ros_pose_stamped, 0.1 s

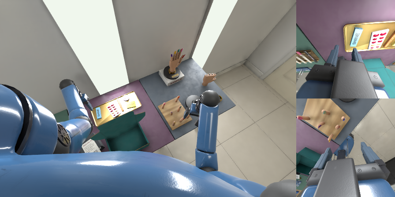R 425 -177 211, 0 0 -100, 0 -100 0, 94. L 371 506 93, -19 -24 -95, 47 -87 13, 44. Base. Camera 95 17 942, 47 11 -88, 23 -97 0
right_pose: {position: {x: 0.4252, y: -0.1767, z: 0.2107}, orientation: {x: 1.000, y: 0.000, z: 0.000, w: 0.001}}
right_gripper: {position: 0.0940}
left_pose: {position: {x: 0.3712, y: 0.5062, z: 0.0928}, orientation: {x: 0.960, y: 0.234, z: -0.123, w: 0.097}}
left_gripper: {position: 0.0440}
base: {forward: 0.0000, left: 0.0000, turn_left: 0.000}

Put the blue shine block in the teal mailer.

right_pose: {position: {x: 0.4248, y: -0.1780, z: 0.2105}, orientation: {x: 1.000, y: 0.000, z: 0.000, w: 0.000}}
left_pose: {position: {x: 0.3915, y: 0.4766, z: 0.0652}, orientation: {x: 0.954, y: 0.248, z: -0.158, w: 0.064}}
base: {forward: -0.0001, left: -0.0002, turn_left: 0.000}
